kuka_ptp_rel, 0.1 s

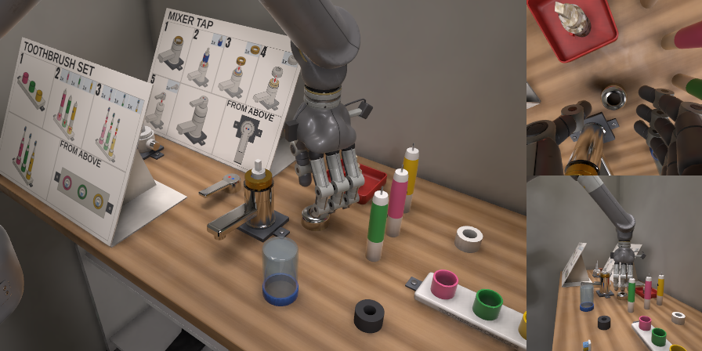R joints 31 51 6 86 -20 50 97, 616 -279 76, 0 0 -100, -67 -74 0, 67, tips 0 -46 176, 30 44 178, 0 44 178, -30 44 178. Torso joints 863. Base. Camera -111 -482 616, 76 33 -56, 38 -93 -2

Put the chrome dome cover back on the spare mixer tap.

PTP_REL {A1 -0.12, A2 1.06, A3 -0.18, A4 -0.07, A5 0.33, A6 -1.18, A7 0.34}
GRIP(67.9)
